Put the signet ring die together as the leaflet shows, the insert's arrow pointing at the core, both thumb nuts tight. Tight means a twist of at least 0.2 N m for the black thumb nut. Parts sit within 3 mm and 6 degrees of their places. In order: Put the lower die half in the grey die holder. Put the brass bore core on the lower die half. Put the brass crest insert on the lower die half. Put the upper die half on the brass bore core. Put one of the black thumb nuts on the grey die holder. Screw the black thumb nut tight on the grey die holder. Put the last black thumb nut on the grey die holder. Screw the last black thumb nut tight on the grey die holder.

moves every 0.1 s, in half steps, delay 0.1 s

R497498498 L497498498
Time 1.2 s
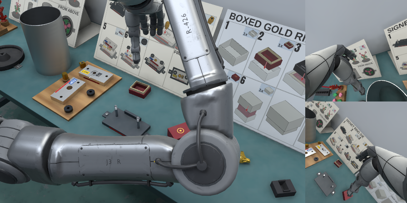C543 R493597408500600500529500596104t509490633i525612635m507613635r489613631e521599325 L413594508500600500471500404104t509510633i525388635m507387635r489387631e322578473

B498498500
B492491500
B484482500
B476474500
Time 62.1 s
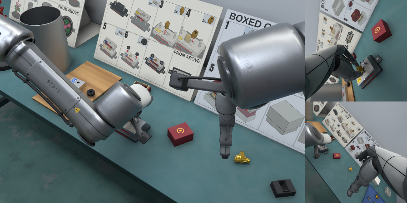C543 R531598343500600500529501596104t509490633i525612635m507613635r489613631e559598260 L483653403463587534438505421005t516465634i519435635m507452568r489454560e407571388

Lt505479493
Lt506479493
L498498499503496499500t506478493
L497498501503490499500t506478493e518500487
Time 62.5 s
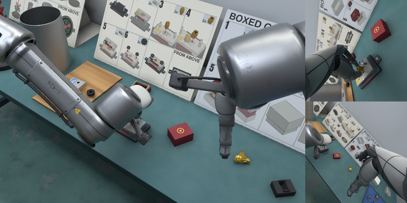C543 R531597343500600500529500596104t509490633i525612635m507613635r489613631e559599260 L483653403463587534438505421005t516465634i519435635m507452568r489454560e407571388

L497498498504488500500t506478493
L497498498504488500500t506478492
L497498498504490500500t506479492
Lt506479492
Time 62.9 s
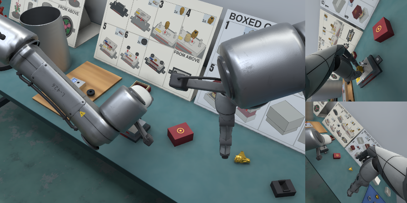C543 R531598343500600500529500596104t509490633i525612635m507613635r489613631e559598260 L483653403461586534443507418005t516465634i519435635m507452568r489454560e410570386

Lt506479493
Lt507479493
Lt507479493
L497500498t507479493
L497502498503500499500t507479493
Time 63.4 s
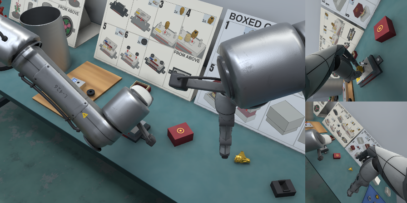C543 R531597343500600500529500596104t509490633i525612635m507613635r489613631e559598260 L483653403460585533446508416005t516465634i519435635m507452568r489454560e411571385

L497506501t507479493
L497506501t507478493
L498506499t507478493
L497508498t507478492
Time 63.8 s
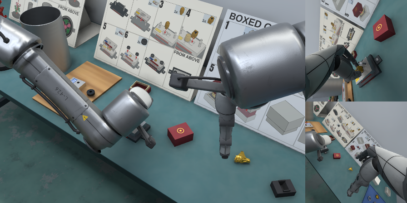C543 R531598343500600500529500596104t509490633i525612635m507613635r489613631e559598260 L483655403460585534446509416005t516465634i519435635m507452568r489454560e412571385

L497508498t508479492
L497508498t508479492
L498504499t508479492
Lt508479493
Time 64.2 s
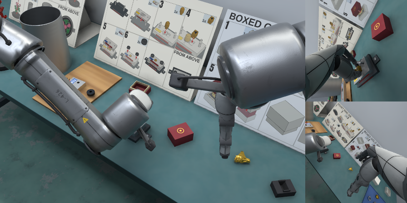C543 R531597343500600500529500596104t509490633i525612635m507613635r489613631e559598260 L483657403460585534446509416005t516465634i519435635m507452568r489454560e412573385

Lt508479493
Lt508479493
Lt508479493
Lt504489497i500510497
Lt500499500i500500501
Lt500501500i500499500
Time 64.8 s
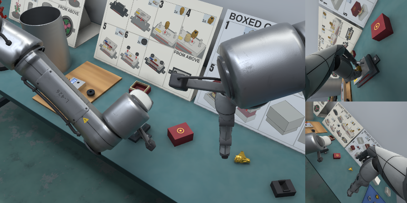C543 R531598343500600500529500596104t509490633i525612635m507613635r489613631e559598260 L483657403460585534446509416005t516465634i519435635m507452568r489454560e412573385

hold
Lt500501500i500500499
Lt500502500
Lt499506500i500496500m500500501r500500501
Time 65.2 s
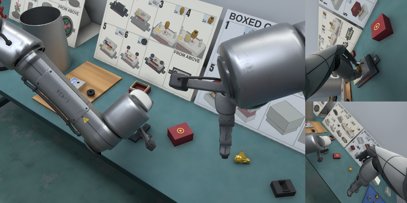C543 R531598343500600500529500596104t509490633i525612635m507613635r489613631e559598260 L483657403460585534446509416008t516466634i519432636m507452567r489454560e412573385

Lt498511500i499491499m500501506r500502505
Lt498512500i498491499m500502508r500503507
Lt498511500i498495500m500502508r500503507
Lm500500506r500501506
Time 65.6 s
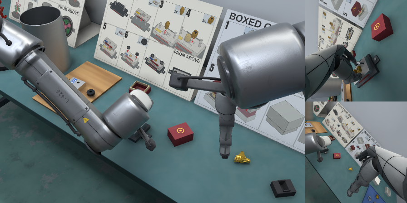C543 R531598343500600500529500596104t509490633i525612635m507613635r489613631e559598260 L483657403460585534446509416019t515474633i518425635m507453573r489456564e412573385

Lt500499501m500499504
Lt501496501m500500502r500499503
Lm500500502
L497488498
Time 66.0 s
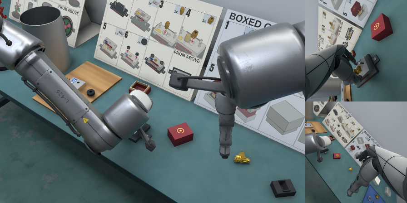C543 R531597343500600500529500596104t509490633i525612635m507613635r489613631e559598260 L483657403460585534446509416023t514478634i516423635m507453579r489457570e412573385

L497468498
L498454499
L498452499
L498466499
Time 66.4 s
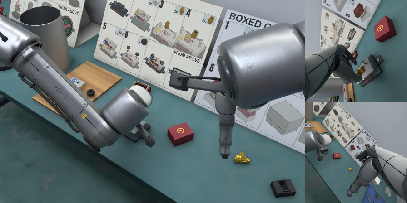C543 R531597343500600500529500596104t509490633i525612635m507613635r489613631e559598260 L483652403460585535446509416021t514476634i516423635m507453580r489456571e411570385

L498482499e499490494
Le502494494
hold
hold
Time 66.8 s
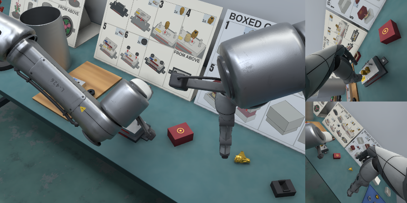C543 R531597343500600500529500596104t509490633i525612635m507613635r489613631e559598260 L483647403460585534446509416021t514476634i516423635m507453580r489456571e410567384

Lt500502500i500496500m499499501
Lt497516501i500480498m499496510r500500506
Lt494540496i500456490m497471535r499490529
Lt493553485i505448482m498429538r497452549
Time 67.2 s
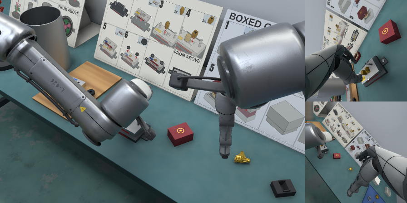C543 R531597343500600500529500596104t509490633i525612635m507613635r489613631e559598260 L483647403460585534446509416037t513485635i516411635m506451587r489457575e410567384

Lt494546481i508457480m500413520r500410533
Lt497526483m502433497r501412506
Li504489492m502470490
Lt500505495m501490494
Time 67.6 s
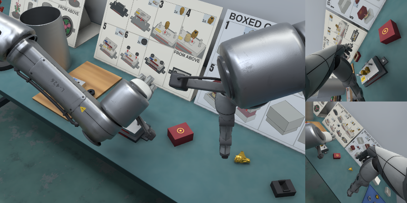C543 R531597343500600500529500596104t509490633i525612635m507613635r489613631e559598260 L483647403460585534446509416104t506535619i523362615m505367618r488376619e410567384

Lm501497498r500495497
L492490502t500496503i500505505m500502504r500504504
L486478507t501492507i500509508m500507508r500508508
L467470522496500495500t501489510i500511510m500510510r500511510
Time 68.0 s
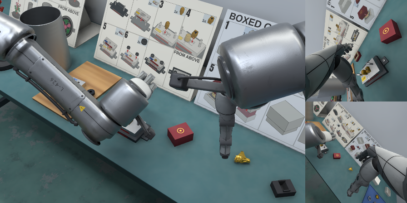C543 R531598343500600500529500596104t509490633i525612635m507613635r489613631e559598260 L482646403460585535446509416104t506537616i524360615m506359615r489360611e409567384

L441474540491500487500t501489508i500511509m500511509r500511510
L418482557486500481500t501490506i500511509m500511509r500511509
L410490563482500479500t501492504i500504503m500506504r500506504e373498561
L409492565481500478500t499499501i500501500m500500499r500504502e367504552
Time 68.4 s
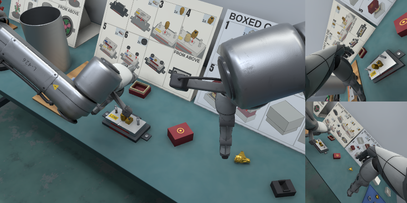C543 R531598343499600500529500596104t509490633i525612635m507613635r489613631e559598260 L473642411467589530447508416104t507525626i524372625m506371625r489372622e394564392

L411494564481500478500t499507497i500502501m500502501r500502501e364514546
L411498564484500478500t500504498i500505503m500504503r500503502e362526537
L409502565484500478500t500500499i500504503e363532529
L407508567481500478500t500497501i500503502m500503503e367538519
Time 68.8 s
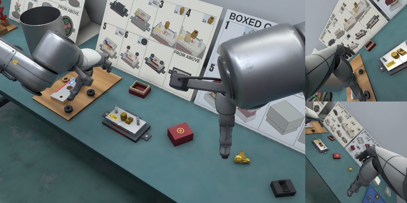C543 R531598343499600500529500596104t509490633i525612635m507613635r489613631e559599260 L453642426484597517447506415104t507526626i524377628m506376628r489377625e365566402

L409514565481500478500t501495501e372542511
L419528555484498478500t501495502e391548506
L437542543487498480500t500497501m500501500
L460548529488500485500t499494502i500504502m500503500
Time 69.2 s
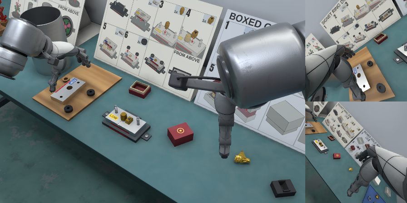C543 R531597343500600500529500596104t509490633i525612635m507613635r489613631e559599260 L436647438500600504448503414104t508520627i524379629m506378631r489378626e338574404

L481546514492500490500t500501499i501500500m500500499
L494532501t500499500i501500500m500500499
L498514496t500501499i500498499m500499500
hold
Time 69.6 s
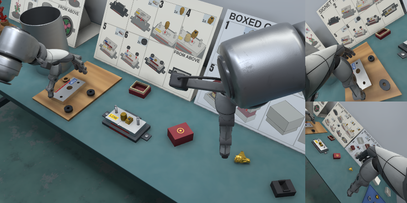C543 R531598343500600500529500596104t509490633i525612635m507613635r489613631e559599260 L433655440505600499448502414104t508519628i525380630m506379630r489378626e330583406

hold
hold
L497506501498500499500
L497512501
L498518499
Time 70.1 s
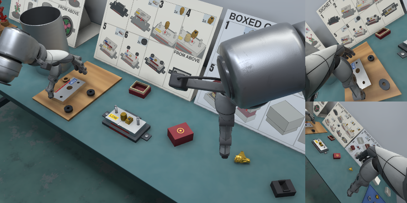C543 R531597343500600500529500596104t509490633i525612635m507613635r489613631e559599260 L433655440505600499449502414104t508519627i525379630m506378630r489378626e330583406

L498522499
L498522499
L497518498
L497512498
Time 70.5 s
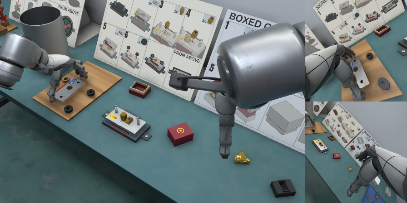C543 R531597343500600500529500596104t509490633i525612635m507613635r489613631e559599260 L433660441506600499449502414104t508519627i525379630m506379630r489378626e330587407

L498508499
L498504499
hold
hold
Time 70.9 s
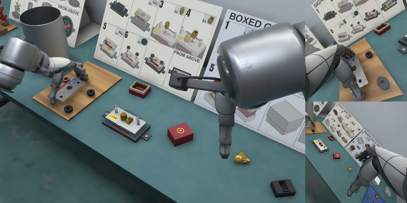C543 R531597343500600500529500596104t509490633i525612635m507613635r489613631e559599260 L433662441506600499449502414104t508519627i525379630m506379630r489378626e330588408

hold
Lt500497503i500503502m500503502r500503502
Lt500495504i500504503m500505503r500504503
Lt500496503i500504503m500505503r500505503
Lt500499501i500505503m500505503r500505503
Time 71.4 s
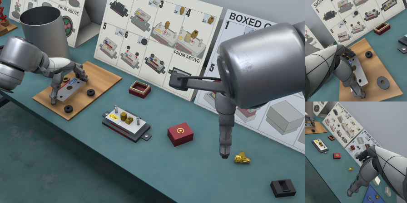C543 R531597343500600500529500596104t509490633i525612635m507613635r489613631e559599260 L433662440506600499449502414104t508516630i525382632m506382632r489381628e330588408

Lt499506496i500507503m500505502r500505503
Lt500504497i500507503m500505502r500505502
Lt500499500i500501501m500505501r500506501
Lt500499500m500505501r500505500
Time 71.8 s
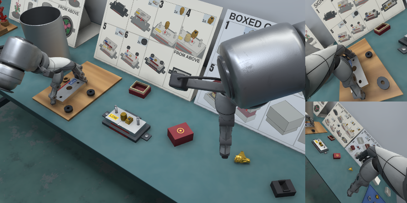C543 R531597343500600500529500596104t509490633i525612635m507613635r489613631e559599260 L433662441506600499449502414104t508519628i525387635m506387635r489387631e330588408

Lt500497502m500505500r500505500
Lt501495503m500505500r499500500
Lm500505500r500499500
Lt500497501m500506500
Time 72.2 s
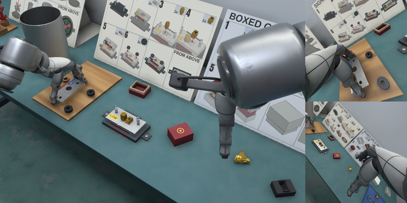C543 R531597343500600500529500596104t509490633i525612635m507613635r489613631e559599260 L433662441506600499449502414104t508516630i525388635m506391635r489391631e330588408

Lt500490502i500504501m500503500r500501500
Lt500475504i500513503m500508501r500503501
Lt501460504i499521504m500512501r500505501
Lt501457503i499524504m500515501r500506501
Lt501458502
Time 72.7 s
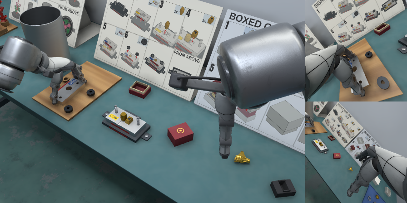C543 R531597343500600500529500596104t509490633i525612635m507613635r489613631e559599260 L433662440506600499449502414104t508513632i525390635m507392635r489391632e330588408

Lt501457503
Lt501457503
Lt501458502
Lt501457503i499522504
L499492497t501457503
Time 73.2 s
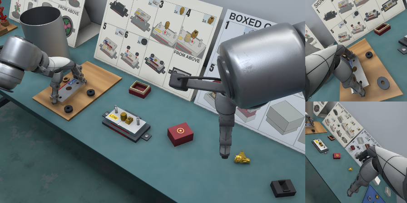C543 R531597343500600500529500596104t509490633i525612635m507613635r489613631e559599260 L433662440506600498449502414104t508513632i525390635m507392636r489392632e330588408

L498472499t501457503e502478494
L499454497501494498500t501457503e506466490
L503444492501480498500t501457503
L510444488502470501500t501457503
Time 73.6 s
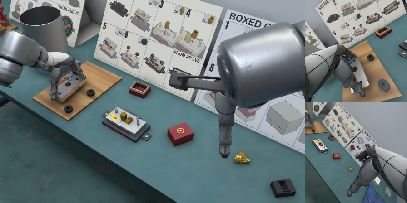C543 R531598343500600500529501596104t509490633i525612635m507613635r489613631e559599260 L433656440506600499452502412104t508513632i525390636m507392636r489391632e330584406

L522448484502464501500t501457503
L532458476500464500500t501457503
L537466472500462500500t501457503
L541474469500462500500t501457503
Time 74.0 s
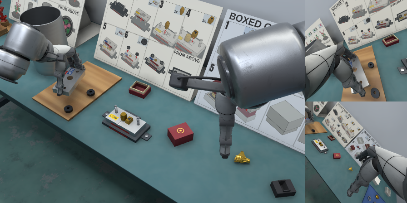C543 R531598343500600500529501596104t509490633i525612635m507613635r489613631e559599260 L438647436507600500475502403104t508513632i525390636m507392636r489391632e339577406

L545480467502462501500t501457503e590472496
L546486465502464501500t501457503e593474493
L546488465500464500500t501458503i498522504
L546490465500462500500t501458503
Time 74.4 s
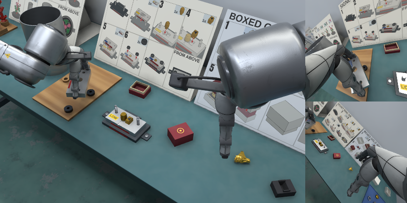C543 R531597343500600500529501596104t509490633i525612635m507613635r489613631e559599260 L448644430506600502502502400104t508513632i525390636m507392636r489391632e355572405

L545492467499462502500t501458503
L545496467500464500500t501458503
L546496465502464501500t501458503
L546498465502462501500t501458503
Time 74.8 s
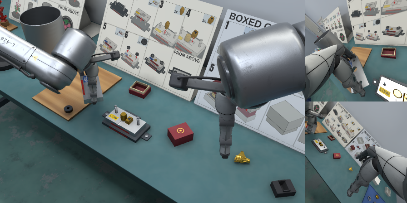C543 R531598343500600500529501596104t509490633i525612635m507613635r489613631e559599260 L458643423506600503530502404104t508513632i525390636m507392636r489391632e373570402

L546498465500464500500t501458503e590500470
L544498464500464500500t501458503
L543498466500464500500t501458503
L543500466500464500500t501458503e584510461
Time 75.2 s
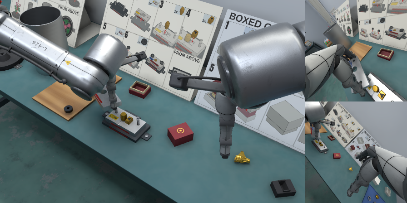C543 R531598343500600500529501596104t509490633i525612635m507613635r489613631e559599260 L468643416504600505554502416104t508513632i525390636m507392636r489391632e391569397

L545502467500462500500t500458503e587502449
L542506468500466500500t500458503e582496443
L537506469500470500500t500458503e576496442
L526512478500476500500t500458503e560506455
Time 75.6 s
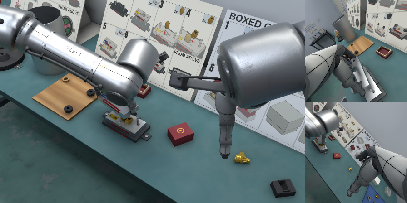C543 R531598343500600500529501596104t509490633i525612635m507613635r489613631e559598260 L477645410502600505574502433104t508513632i525390636m507392636r489391632e408570387

L515518488500484500500t500458503
L503516495t500458503
L499508497501498498500t500458503
Lt500458503
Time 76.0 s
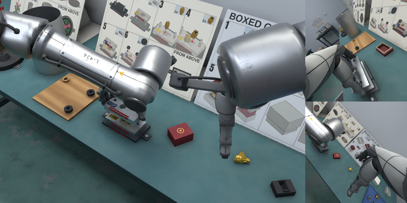C543 R531598343500600500529501596104t509490633i525612635m507613635r489613631e559598260 L480649408502600506581502441104t508513632i525390636m507392636r489391632e416571381

Lt500458503r501506501
L497496498t500458503
L497496498501500498500t500458503
L495496497505498496500t500458503r500506501
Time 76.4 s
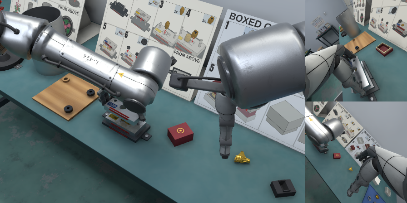C543 R531598343500600500529500596104t509490633i525612635m507613635r489613631e559598260 L480649407502600506581502441104t508513632i525391636m507392636r489392632e416571381

L495498497505498496500t500458503
L497500498504498498500t500458503
L498502499t500458503
L498502499t500458503
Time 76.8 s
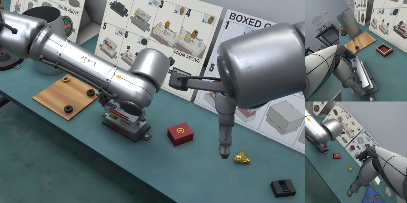C543 R531597343500600500529500596104t509490633i525612635m507613635r489613631e559598260 L480649407504600509581502442104t508513632i525391636m507392636r489392632e416570381

L497504498t500458503
L497504498t500458503
L497504498t500458503
L497506498t500458503
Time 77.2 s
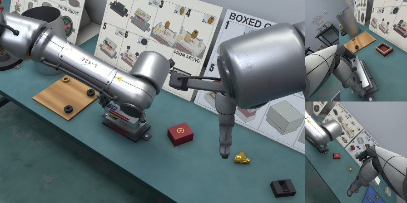C543 R531598343500600500529500596104t509490633i525612635m507613635r489613631e559598260 L480650407504599509581502442104t508513632i525391636m507392636r489392632e416571381

L497508498t500458503
L497508498t500458503
L498508499t500458503
L498508499t500458503
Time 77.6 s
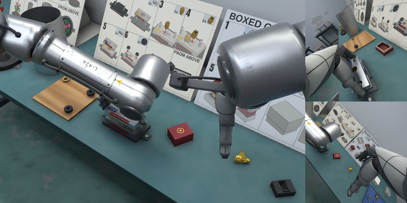C543 R531598343500600500529500596104t509490633i525612635m507613635r489613631e559598260 L480653407504599509581502442104t508513632i525391636m507392636r489392632e416572382

L497508498t500458503
L497508498t500458503
L497508498t500458503
L497508498t500458503
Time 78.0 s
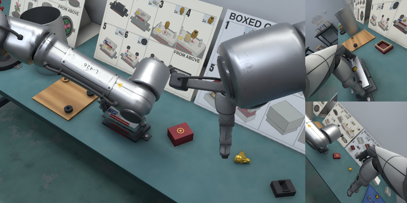C543 R531598343500600500529500596104t509490633i525612635m507613635r489613631e559598260 L480655407504600509581502442104t508513632i525391636m507392636r489392632e417574382

L497506498t500458503
Lt500459503
Lt500458503
Lt500459503
Lt500459503
L498500499t500479504i499511503m500507500r500503501
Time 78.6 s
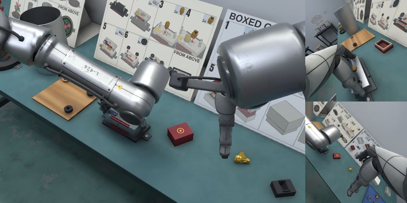C543 R531598343500600500529500596104t509490633i525612635m507613635r489613631e559598260 L480657407504600509581502442104t508514632i525390636m507392636r489391632e417575383

Lt500501500i500499500m500501500r500501500
Lm500499500r500499500
Li500499499
Lt500499500i500499499m500499500r500499500
L497498498i500498499m500499500r500498500
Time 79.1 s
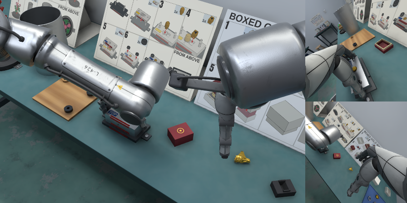C543 R531598343500600500529500596104t509490633i525612635m507613635r489613631e559598260 L480657407504600509581502442104t508516631i525389635m507390636r489390632e417575383

Lt500503498i500494498m500495499r500494499
Lt499506496i500490495m500489495r500490496
Lt499506496i500489494m500488494r500490495
Lt500502498i500493496r499493495
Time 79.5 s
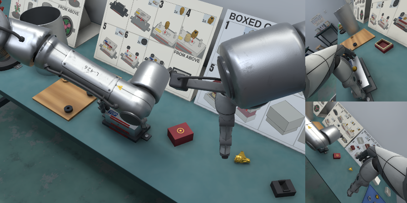C543 R531598343500600500529500596104t509490633i525612635m507613635r489613631e559598260 L480657407504600509581502442104t508520628i525382632m507382633r489382629e417575383

Li500497498
Lt500499500i500501500
Lr500499500
Lt500499500
L498488499
L498468499
